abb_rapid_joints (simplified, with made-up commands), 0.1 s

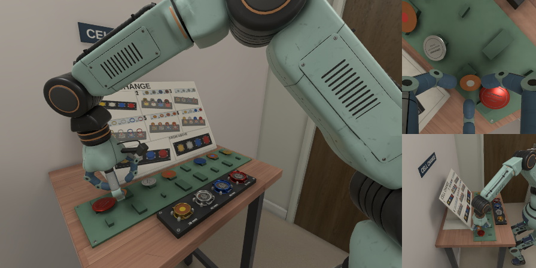R joints -35 27 84 -21 67 -58, 453 255 894, 5 -24 -97, -22 95 -24, 40, tips 0 -28 132, 24 14 133, -24 14 133. Torso joints 155. Base. Camera 27 396 1179, 67 -67 -31, -70 -71 3
MoveAbsJ [-35.4,27.2,83.8,-21.2,66.8,-58.3], v10, fine, tool0;
g_MoveTo 39.8;
Set_thumb [0.0,-28.1,132.2];
Set_index [24.5,13.8,132.7];
Set_middle [-23.9,13.7,132.7];
Set_torso [154.7];
Set_base [0.0,0.0,0.0];

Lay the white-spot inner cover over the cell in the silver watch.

MoveAbsJ [-35.9,28.9,83.4,-22.6,65.9,-58.0], v150, fine, tool0;
g_MoveTo 40.3;
Set_thumb [0.0,-28.4,133.0];
Set_index [24.6,13.7,132.6];
Set_middle [-23.6,13.4,132.3];
Set_base [-0.2,-0.1,0.0];
